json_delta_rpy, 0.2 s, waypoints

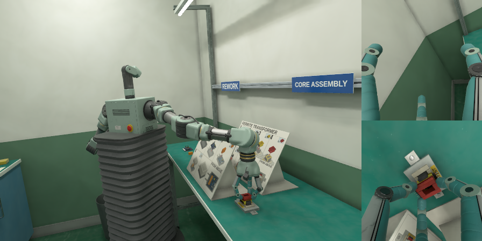R -168 -794 50, 0 0 -100, 31 95 0, 36, tips 0 -18 146, 31 19 146, -20 12 147. L 447 314 272, 94 -33 -7, -33 -94 -5, 142, tips 0 82 147, 71 -41 147, -71 -41 147. Base. Camera -1048 -1073 520, 82 54 -16, 54 -84 -9

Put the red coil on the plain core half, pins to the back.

{"right": {"position": {"x": -0.6, "y": 0.2, "z": -3.7}, "rotation": {"roll": 0.1, "pitch": 0.1, "yaw": 0.4}, "grip": 0.15, "thumb": {"thumb_x": 0.0, "thumb_y": 7.2, "thumb_z": -3.1}, "index": {"index_x": -11.5, "index_y": -6.0, "index_z": -3.0}, "middle": {"middle_x": 13.3, "middle_y": -7.7, "middle_z": -5.4}}, "left": {"position": {"x": 0.2, "y": 0.0, "z": -0.1}, "rotation": {"roll": -0.1, "pitch": 0.0, "yaw": 0.0}}, "base": {"forward": -0.1, "left": 0.0, "turn_left": 0.0}}
